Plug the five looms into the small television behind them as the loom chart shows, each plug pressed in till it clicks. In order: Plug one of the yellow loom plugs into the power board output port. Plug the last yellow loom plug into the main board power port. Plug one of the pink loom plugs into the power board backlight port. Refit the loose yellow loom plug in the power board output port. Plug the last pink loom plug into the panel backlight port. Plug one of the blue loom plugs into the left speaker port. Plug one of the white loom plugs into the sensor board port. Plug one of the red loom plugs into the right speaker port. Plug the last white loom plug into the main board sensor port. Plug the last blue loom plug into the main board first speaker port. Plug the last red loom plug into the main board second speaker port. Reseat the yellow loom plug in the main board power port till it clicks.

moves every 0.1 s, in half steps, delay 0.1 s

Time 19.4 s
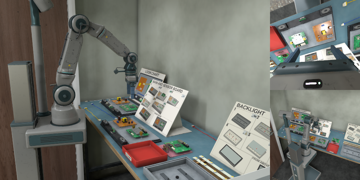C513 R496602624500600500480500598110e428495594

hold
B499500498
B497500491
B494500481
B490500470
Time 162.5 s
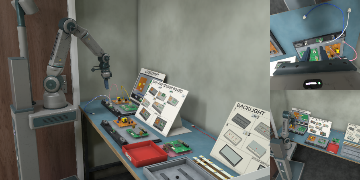C513 R449610716508599508477495597032e394496665

R498482499486580478503
R500484500491574475500
R500484500494564477500
R498488499496546481500
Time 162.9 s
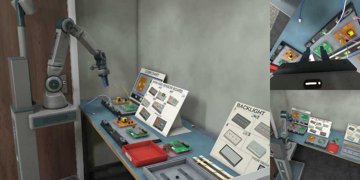C513 R449606716523597489532503595035e389495670

R501494498499530487500
R498498499499514494500
hold
R500500500
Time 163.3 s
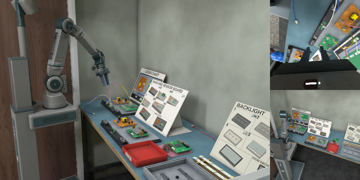C513 R449604715529594481554500584035e389495672

R500500500500500500500
hold
B494500499
B483500498
B471500497
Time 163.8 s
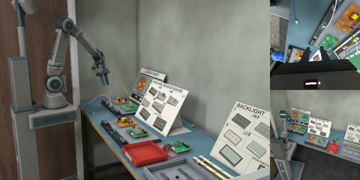C513 R448604715528594481555501584035e386495670

B459500497
B449500496
B441500495
B436500494
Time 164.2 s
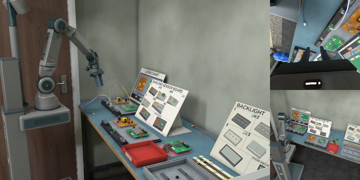C513 R436604706528594481555501583035e375495663

B432500493
B431501493
B432501493
B435500495
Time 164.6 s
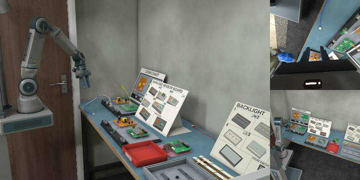C513 R414604689528594480557500582035e353495647

B441500497
B449500496
B458500495
B469500497
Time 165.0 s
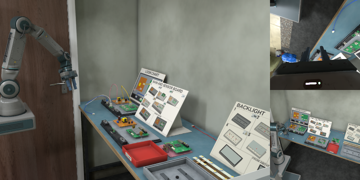C513 R394604675528594480558500582035e332495634

B481500498
hold
B501500496
B504500491
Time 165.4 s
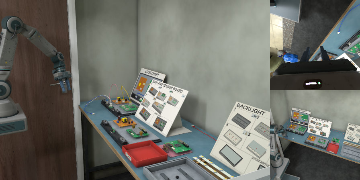C513 R386604669528594480558500581035e324495629

B506500483
B507500477
R501500498 B510500470
R503502499500502500500 B511500465
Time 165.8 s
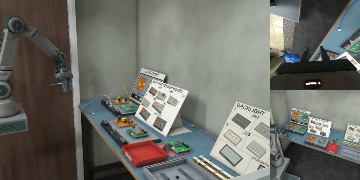C513 R391604667527594479562500579035e327495629

R501500498 B513500459
B515499453
B517499447
B519499443
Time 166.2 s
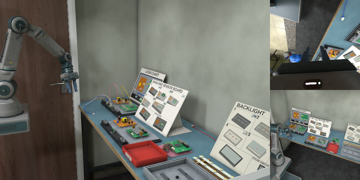C513 R401604657524594476571500571035e334495627

R501500498 B520499439
B522499434
B523499429
B525498425
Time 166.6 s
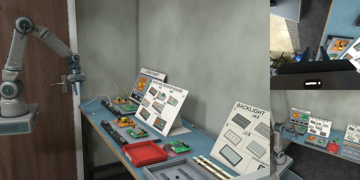C513 R416604641520594472582500557035e344495623

B526498421
R501500498 B526498418
B527498417
B528498413
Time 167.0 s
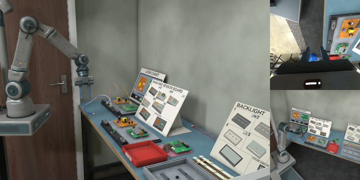C513 R431604613512594468594500535035e358495612

B529497412
B529497410
R498500499 B529497410
B530497411
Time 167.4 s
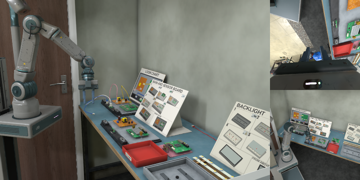C513 R438604586504594466599500514035e366495603

B530497411
B529497411
B529497412
B529497414
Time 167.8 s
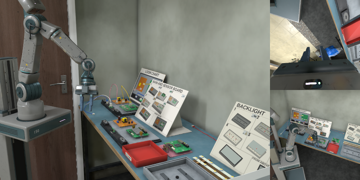C513 R439604554495594466599500488035e373495589

B528497416
B527497418
B526497421
B525498425
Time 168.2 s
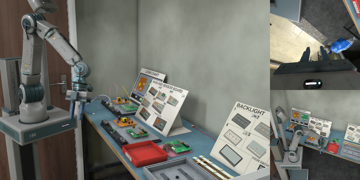C513 R431604524487594468593500463035e377495574

B524498428
B523498431
R500500500 B521498434
B519498439
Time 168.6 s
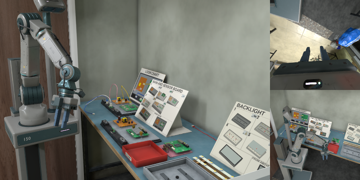C513 R419604500481594472583500445035e377495560

B518498444
B517498449
R500500500 B515498455
B513498461
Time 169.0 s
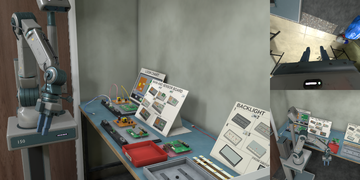C513 R407604483476594475573500431035e374495550

B511499466
R502500501 B509499472
B507499477
B505499483
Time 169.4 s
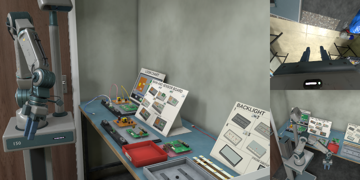C513 R398604474474594478566500425035e373495544

B502499489
B502499495
B507499500
B518499504
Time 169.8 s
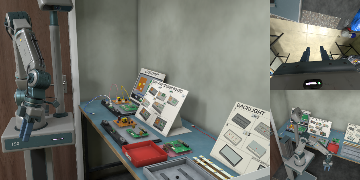C513 R395604472473594478563500423035e372495542

B530499512
B541500521
R503500499500498500500 B550501528
B557502531
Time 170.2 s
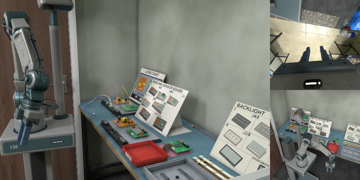C513 R398604462473594478563500423035e375495532

B564502531
B568503532
B571503531
B570504531
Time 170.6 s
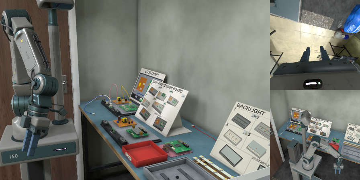C513 R414604440475594476569500428035e385495509

B568504527
R500500500 B564503525
B559503520
B551503517
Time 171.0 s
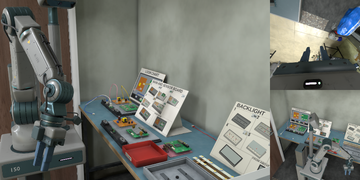C513 R435604415477594474575500434035e402495479

B541503513
B530502506
B519502502
hold
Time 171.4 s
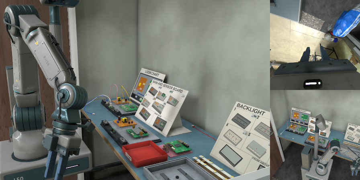C513 R446604403478594474578500437035e409495467

hold
hold
R498500499
hold
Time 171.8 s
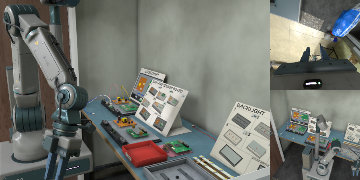C513 R446604402478594473577500437035e409495467

hold
B500500500
B501500502
B502500507
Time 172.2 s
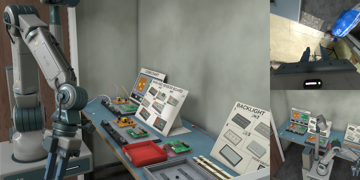C513 R446604402478594473577500437035e409495467

B504500514
B506500522
B508500529
B510500536
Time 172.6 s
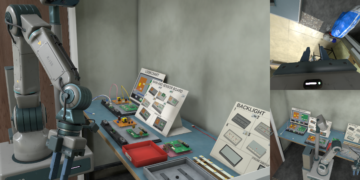C513 R450604403479594473580500440035e411495466

R502500501 B512500542
B514501548
B515501554
B517501560
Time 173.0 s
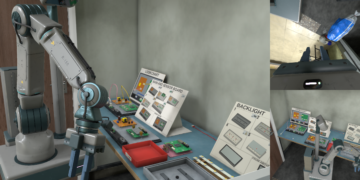C513 R464604407483594470586500450035e418495465

B518501564
B519501570
R502500501 B520501574
B522502579
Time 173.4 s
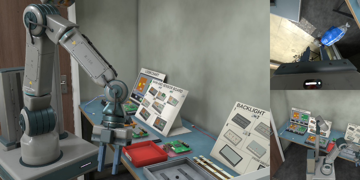C513 R488604417489594467595500469035e432495465

B523502582
B523502584
B523502584
B524502587
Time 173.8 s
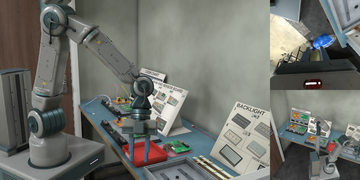C513 R508604433496594466599500489035e442495467

B524502588
B524502588
B524502588
B524502587
